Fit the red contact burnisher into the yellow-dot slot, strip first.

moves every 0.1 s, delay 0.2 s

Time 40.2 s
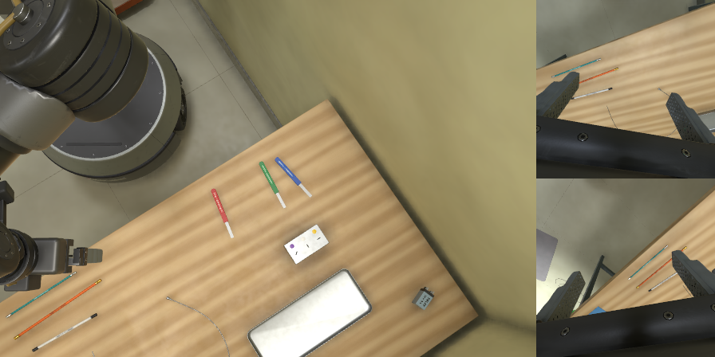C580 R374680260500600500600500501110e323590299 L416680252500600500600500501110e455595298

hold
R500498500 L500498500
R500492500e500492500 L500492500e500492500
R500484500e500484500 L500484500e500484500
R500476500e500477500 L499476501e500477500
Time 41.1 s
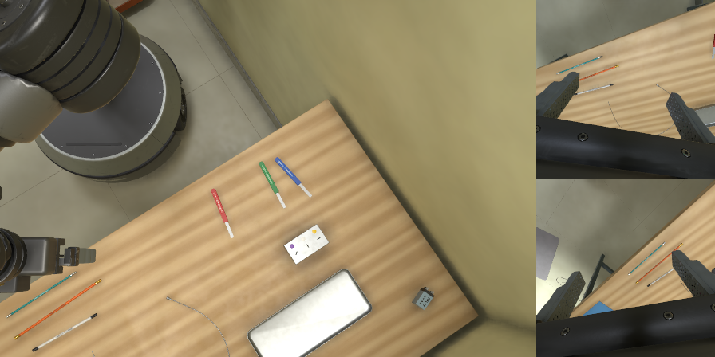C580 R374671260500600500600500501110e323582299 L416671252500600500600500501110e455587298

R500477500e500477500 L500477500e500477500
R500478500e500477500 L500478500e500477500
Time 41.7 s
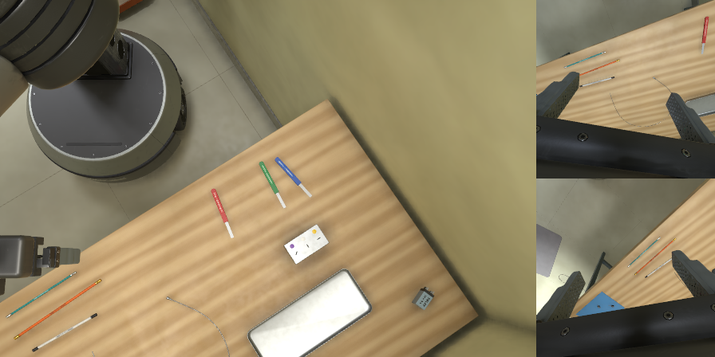C580 R374658260500600500600500501110e323568299 L416659252500600500600500501110e454573298

R500488500e500485497 L499488500e501485498
hold
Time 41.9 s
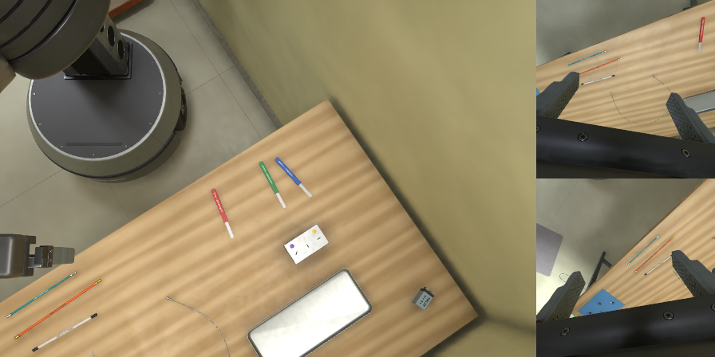C580 R374653260500600500600500501110e323564299 L416653252500600500600500501110e454568298

hold
hold
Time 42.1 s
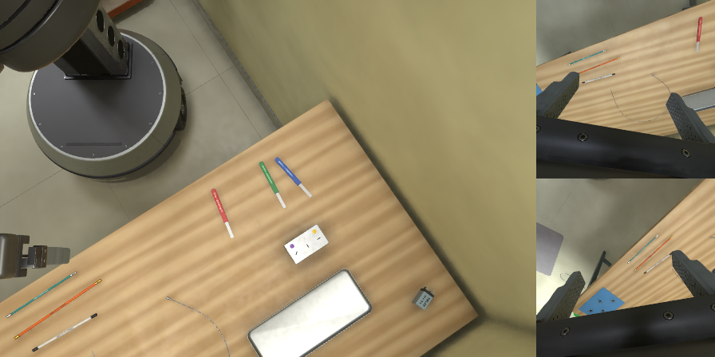C580 R374650260500600500600500501110e323561299 L416650252500600500600500501110e455565298

hold
hold
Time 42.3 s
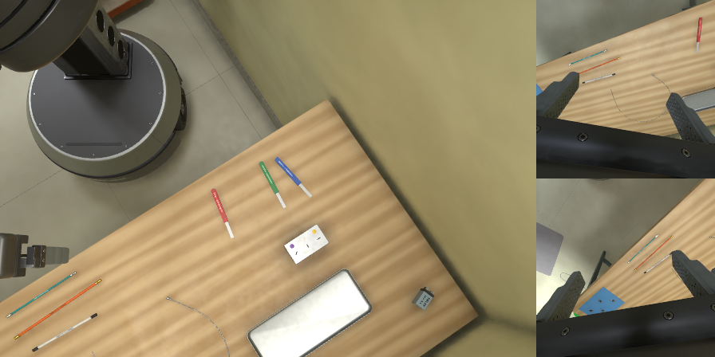C580 R374650260500600500600500501110e323560298 L416650252500600500600500501110e455565297

hold
L500501499500501500500
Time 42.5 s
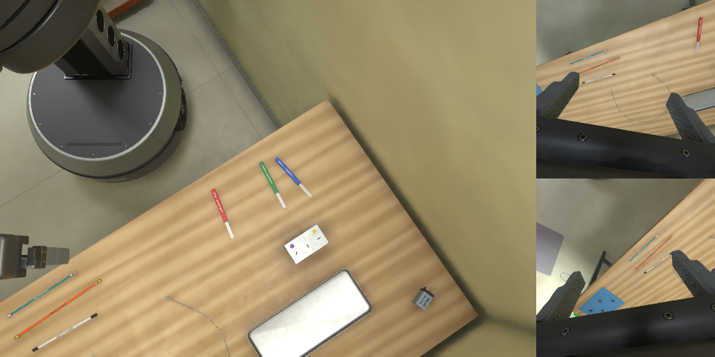C580 R374650260500600500600500501110e323560299 L416650252500600500600500501110e455565298

L501508497499505501500e506510498
L502517495497511503500e513520497
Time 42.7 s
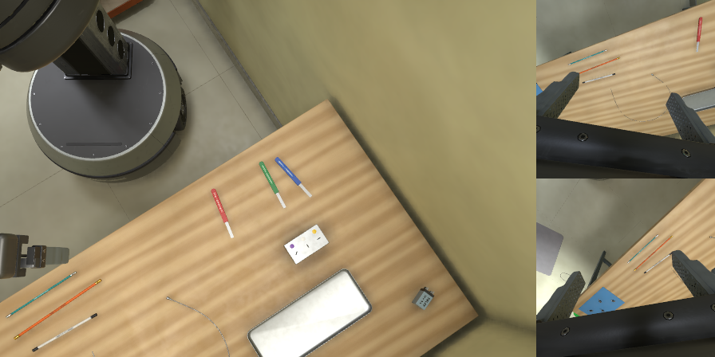C580 R374650260500600500600500501110e323560299 L416650252500600500600500501110e455565298

R500500500 L505526493495516504500e521531497
L509533491493520505500e527540498
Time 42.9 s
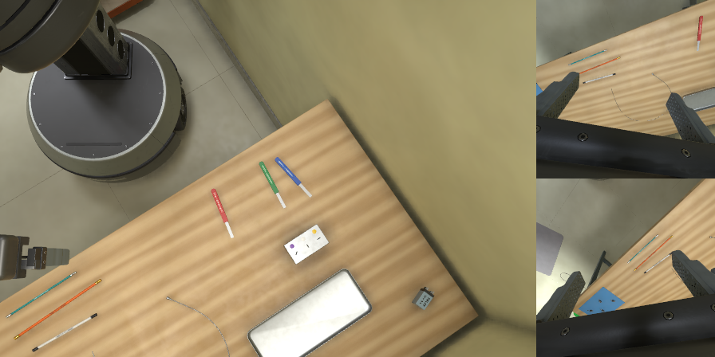C580 R374650260500600500600500501110e323560299 L416650252500600500600500500110e455566297

L514539490492523504500e533549501
L520542489489525503500e536554506
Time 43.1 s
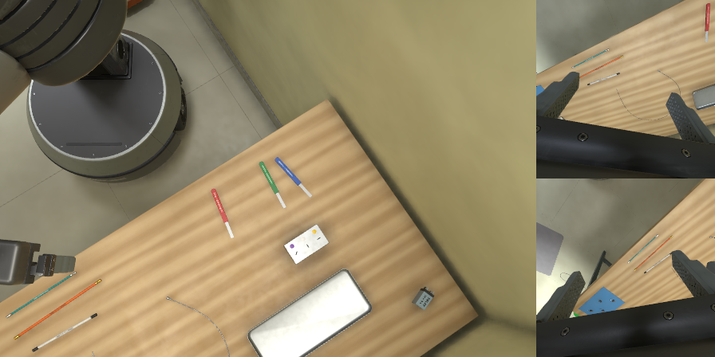C580 R374650260500600500600500501110e323560299 L417655250497600497599503488110e459571297

L528543490488524500500e536557511
L537542492487523497500e538555519
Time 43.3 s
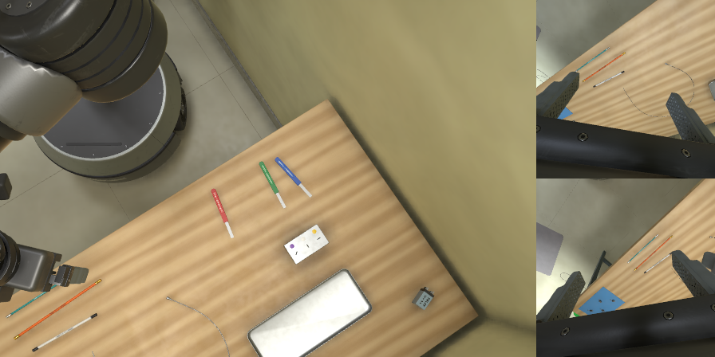C580 R374650260500600500600500501110e323560299 L419663248493599493596505473110e465580296

L546540496487521494500e537552525
Re500501500 L551535499487519491500e535547529
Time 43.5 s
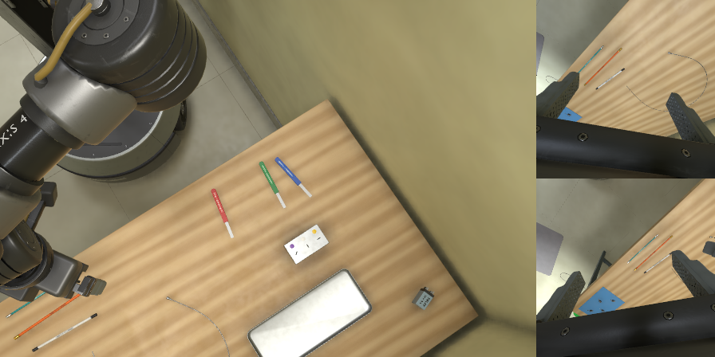C580 R374650260500600500600500501110e323560299 L422669246491599488592504460110e472591298

Re500500499 L552529503489516489500e530539530
L549523505492513488500e524532528
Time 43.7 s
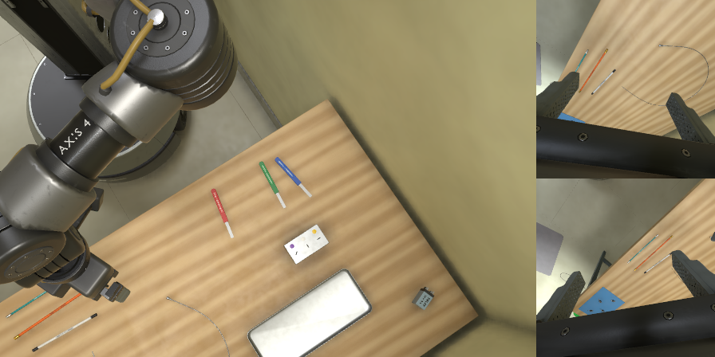C580 R374650260500600500600500501110e323561299 L432680245491597479583496444110e479602303

L541517506494509489500e518521523
L530511505496506491500e512515517
